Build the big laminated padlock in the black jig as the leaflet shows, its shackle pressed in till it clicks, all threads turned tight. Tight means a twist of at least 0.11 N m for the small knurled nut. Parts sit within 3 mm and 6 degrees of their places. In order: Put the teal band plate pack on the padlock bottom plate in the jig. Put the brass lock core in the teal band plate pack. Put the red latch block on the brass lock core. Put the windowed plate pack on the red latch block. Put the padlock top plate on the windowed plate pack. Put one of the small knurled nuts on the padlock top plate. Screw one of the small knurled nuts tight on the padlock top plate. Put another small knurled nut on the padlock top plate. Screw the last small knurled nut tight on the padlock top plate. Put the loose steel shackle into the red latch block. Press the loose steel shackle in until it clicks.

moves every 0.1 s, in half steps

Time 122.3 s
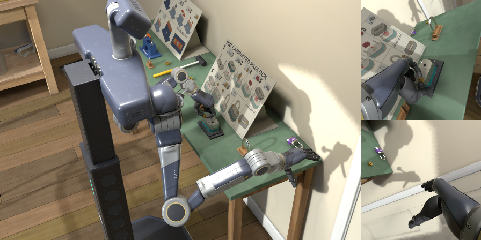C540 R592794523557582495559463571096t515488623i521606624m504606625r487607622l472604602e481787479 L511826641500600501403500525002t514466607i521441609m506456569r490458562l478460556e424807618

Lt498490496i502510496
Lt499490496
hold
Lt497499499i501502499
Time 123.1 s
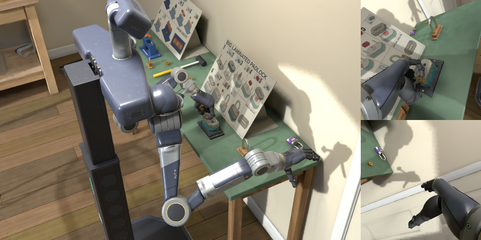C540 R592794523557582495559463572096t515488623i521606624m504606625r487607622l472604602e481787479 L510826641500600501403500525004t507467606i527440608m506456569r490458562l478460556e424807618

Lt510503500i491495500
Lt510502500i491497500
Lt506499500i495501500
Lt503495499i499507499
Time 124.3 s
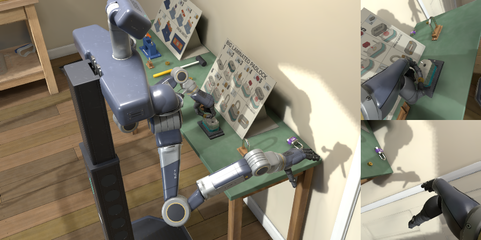C540 R592794523557582495559463571096t515488623i521606624m504606625r487607622l472604602e481787479 L510826641500600501403500525002t513465607i522441609m506456569r490458562l478460556e424807618

Lt498490496
Li501511495
Lt497498499i503503499
Lt497501500i503500500
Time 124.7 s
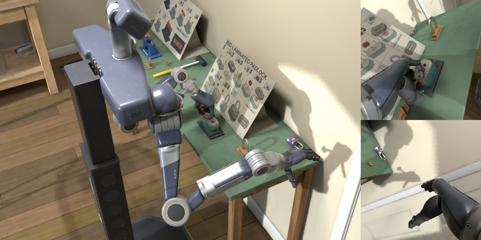C540 R592794523557582495559463571096t515488623i521606624m504606625r487607622l472604602e481787479 L510826641500600501403500525000t508464606i527444608m506456569r490458562l478460556e424807618

Lt496503500i502497500
Lt499502500i501497500
Lt504503500i497495500
Lt509503500i492495500
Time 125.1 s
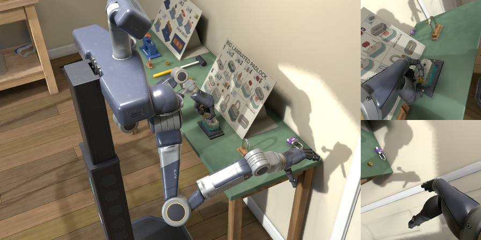C540 R592794523557582495559463572096t515488623i521606624m504606625r487607622l472604602e481787479 L510826641500600501403500525005t509467606i526439608m506456569r490458562l478460556e424807618

Lt511503500i490496500
Lt508501500i494500500
Lt504497499i498505499
Lt501493498i501509498
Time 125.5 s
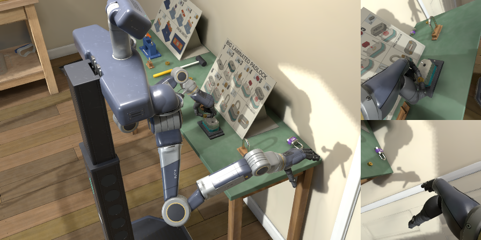C540 R592794523557582495559463572096t515488623i521606624m504606625r487607622l472604602e481787479 L510826641500600501403500525005t518467606i518439608m506456569r490458562l478460556e424807618

Lt500491497i501510497
Lt498492498i501509497
Lt498492497
Li502509496
Lt498492496i503509495
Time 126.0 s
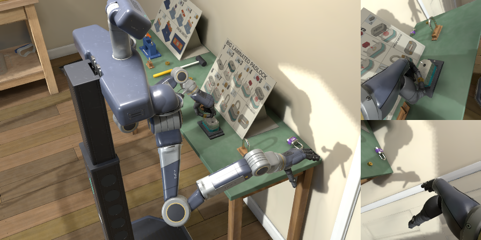C540 R592794523557582495559463571096t515488623i521606624m504606625r487607622l472604602e481787479 L510826641500600501403500525003t517466607i518440609m506456569r490458562l478460556e424807618

Lt497491496
Li503510496
Lt499490497
Lt500490497i501510496
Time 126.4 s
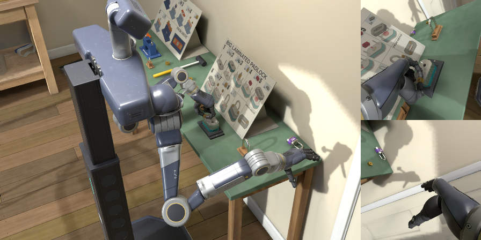C540 R592794523557582495559463571096t515488623i521606624m504606625r487607622l472604602e481787479 L511826641500600501403500525001t512465606i524442609m506456569r490458562l478460556e424807618

hold
Lt497500499i502501499
Lt496502500i502498500
Lt497503500i502497500
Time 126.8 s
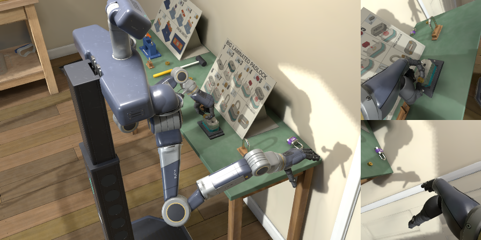C540 R592794523557582495559463571096t515488623i521606624m504606625r487607622l472604602e481787479 L510826641500600501403500525000t508464606i528443608m506456569r490458562l478460556e424807618

Lt501503500i498496500
Lt507503499i494495500
Lt510503500i490495500
Lt509502500i492498500
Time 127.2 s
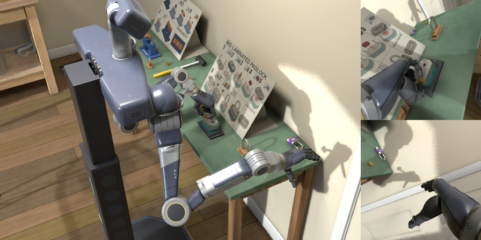C540 R592794523557582495559463572096t515488623i521606624m504606625r487607622l472604602e481787479 L510826641500600501403500525006t513468606i522437608m506456569r490458562l478460556e424807618

Lt505499499i496502499
Lt502495498i500507498
Lt501491497i502510497
Lt499492498i502510497
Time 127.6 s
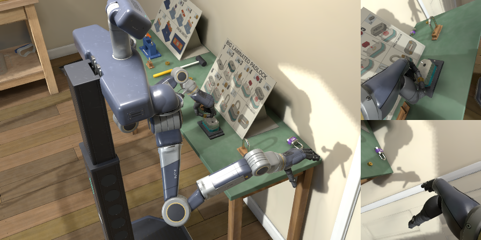C540 R592794523557582495559463572096t515488623i521606624m504606625r487607622l472604602e481787479 L510826641500600501403500525003t518466605i519440608m506456569r490458562l478460556e424807618

hold
Lt498492497
Lt498492497
Lt497492497i502509496
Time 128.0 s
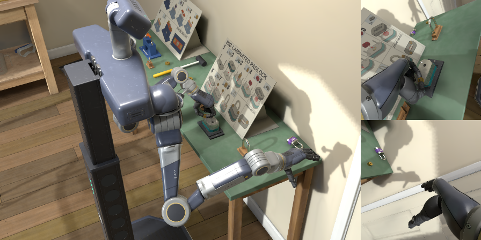C540 R592794523557582495559463571096t515488623i521606624m504606625r487607622l472604602e481787479 L511826641500600501403500525003t516466606i519441609m506456569r490458562l478460556e424807618

Lt498491497i503510496
Lt498491497
Lt499490497i501510496
Lt499490496
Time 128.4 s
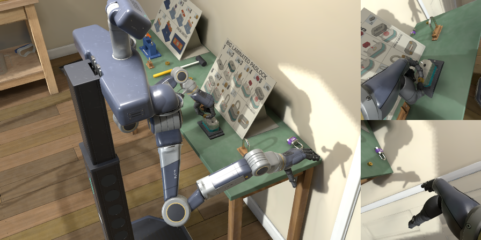C540 R592794523557582495559463571096t515488623i521606624m504606625r487607622l472604602e481787479 L510826641500600501403500525001t512465607i525442609m506456569r490458562l478460556e424807618

Lt497498499i502502499
Lt496501499i503499499
Lt496502500i503498500
Lt499503500i500496500
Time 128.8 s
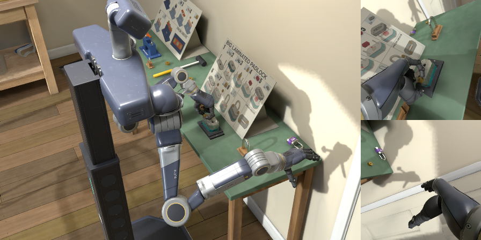C540 R592794523557582495559463571096t515488623i521606624m504606625r487607622l472604602e481787479 L510826641500600501403500525001t507465606i528442608m506456569r490458562l478460556e424807618

Lt505503500i496495500
Lt510503500i492495500
Lt511503500i491497500
Lt507500500i494501500
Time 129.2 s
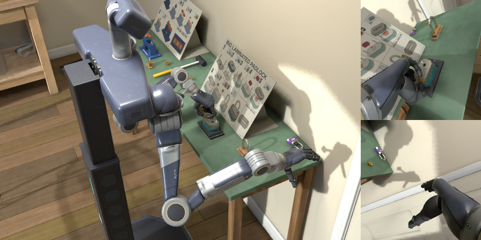C540 R592794523557582495559463571096t515488623i521606624m504606625r487607622l472604602e481787479 L510826641500600501403500525007t516468606i520437608m506456569r490458562l478460556e424807618

Lt503496499i498506499
Lt501492498i501510498
Lt500491497i501510497
Lt498493497
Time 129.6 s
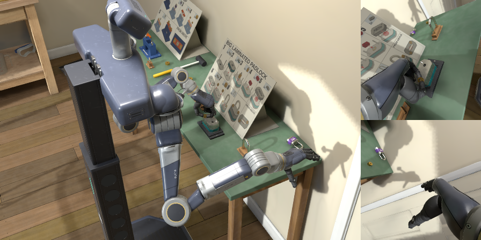C540 R592794523557582495559463571096t515488623i521606624m504606625r487607622l472604602e481787479 L511826641500600501403500525003t518466606i518441609m506456569r490458562l478460556e424807618

Li502509496
Lt497492497
Li503509496
Lt497491497
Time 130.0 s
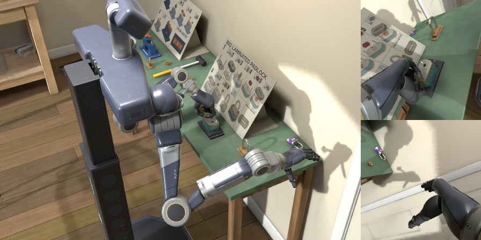C540 R592794523557582495559463571096t515488623i521606624m504606625r487607622l472604602e481787479 L511826641500600501403500525002t515466607i520441609m506456569r490458562l478460556e424807618

Li503510495
Lt498490496
Lt499490496i500511495
hold
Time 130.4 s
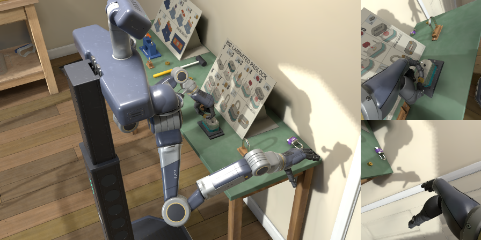C540 R592794523557582495559463571096t515488623i521606624m504606625r487607622l472604602e481787479 L511826641500600501403500525000t510464607i526443609m506456569r490458562l478460556e424807618

Lt497500499i502501499
Lt496502500i503498500
Lt497502500i502497500
Lt502503500i498495500
